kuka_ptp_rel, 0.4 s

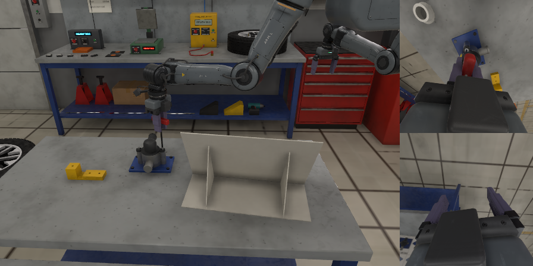R joints 15 -3 -8 91 -3 -100 11, 527 -170 1102, 9 1 -100, 0 -100 -1, 94. L joints 4 20 56 74 70 -98 98, 183 689 1038, 0 0 -100, -71 70 0, 22. Torso joints 718. Base. Camera -866 709 1554, 87 -14 -47, -17 -98 -2

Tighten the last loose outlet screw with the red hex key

L: PTP_REL {A1 1.07, A2 -0.61, A3 1.13, A4 -0.72, A5 -0.32, A6 1.54, A7 -0.38}
L: GRIP(0.0)
